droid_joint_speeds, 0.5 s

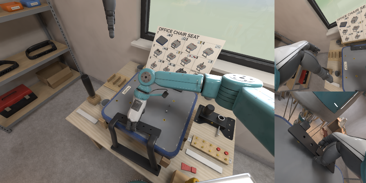R joints 71 23 -87 85 109 -75 -87, 371 -39 244, 0 5 -100, -78 63 4, 33, tips 14 22 124, 25 69 126, 6 71 125. L joints 125 9 -99 73 87 -78 64, 561 14 590, 0 0 -100, -100 0 0, 96, tips 15 12 123, 21 -106 124, 4 -106 125. Torso joints 391. Base. Camera 120 -11 745, 66 -9 -75, -14 -99 0

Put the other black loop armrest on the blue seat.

[-0.05, -0.02, -0.01, -0.06, -0.03, 0.02, -0.05, 0.82, 0.002, 0.000, 0.002, 0.000, 0.000, 0.000, 0.000, 0.000, 0.000, 0.00, 0.00, 0.00, 0.00, 0.00, 0.00, 0.00, 0.00, 0.000, 0.000, 0.000, 0.000, 0.000, 0.000, 0.000, 0.000, 0.000, 0.000, 0.000, 0.000, 0.000]
